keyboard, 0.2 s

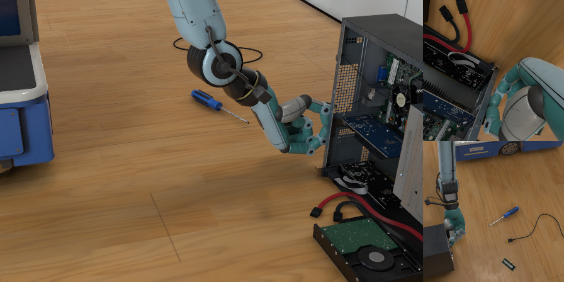R 232 487 974, 97 6 25, -6 100 0, 0, tips 21 45 129, 23 61 131, 8 53 77, -12 51 68, -26 49 62. Camera 573, 1 47 88, 100 -3 0

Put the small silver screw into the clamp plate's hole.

> s1
